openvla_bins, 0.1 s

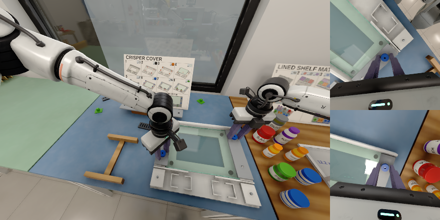R 325 121 514, 1 71 71, 100 1 -2, 34. L -12 178 458, 0 71 70, -71 49 -50, 34. Base. Camera 496, 0 -71 -71

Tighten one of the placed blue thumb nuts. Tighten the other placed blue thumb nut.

128 128 128 128 128 128 0 128 128 128 128 128 128 1 128 128 128
